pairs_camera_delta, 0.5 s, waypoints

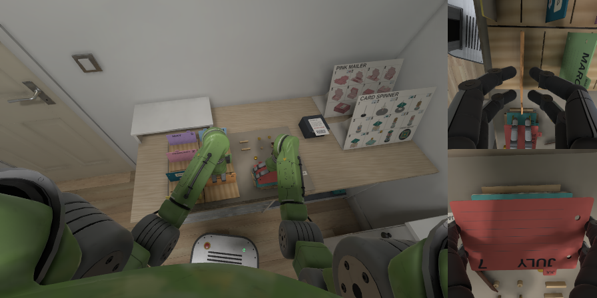R 228 117 859, 0 51 86, -99 13 -8, 126, tips 18 -80 142, 18 82 141, -18 81 141, -18 -81 141. L -25 107 763, 0 51 86, -15 -85 51, 16, tips 18 16 147, 18 -16 147, -18 -16 146, -18 16 146. Base. Camera 857, 0 -52 -86

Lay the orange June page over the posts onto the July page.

R: position x=+0 y=+1 z=+1 rotation rx=+0.3 ry=+0.1 rz=+0.0 thumb thumb_x=+0 thumb_y=+24 thumb_z=+7 index index_x=+0 index_y=-37 index_z=+10 middle middle_x=+0 middle_y=-34 middle_z=+9 ring ring_x=+0 ring_y=+34 ring_z=+9 | L: position x=+0 y=+0 z=+0 grip=+1 thumb thumb_x=+0 thumb_y=+1 thumb_z=+0 index index_x=+0 index_y=+1 index_z=+0 middle middle_x=+0 middle_y=+1 middle_z=+0 ring ring_x=+0 ring_y=+1 ring_z=+0 | base forward=+0 left=+0 turn_left=+0.0
